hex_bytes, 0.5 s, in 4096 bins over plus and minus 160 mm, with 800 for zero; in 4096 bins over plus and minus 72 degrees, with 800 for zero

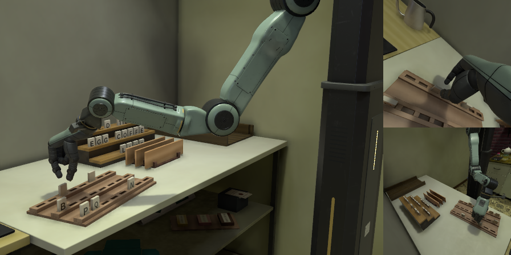R -372 396 1211, -4 100 3, -88 -5 47, 7, tips 19 37 149, 21 75 150, 8 52 89, -13 49 79. Base. Camera 477, 0 20 98, 100 -1 0

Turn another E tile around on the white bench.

8307F5828800800800EF7800800800800800800800800800800800800800800800
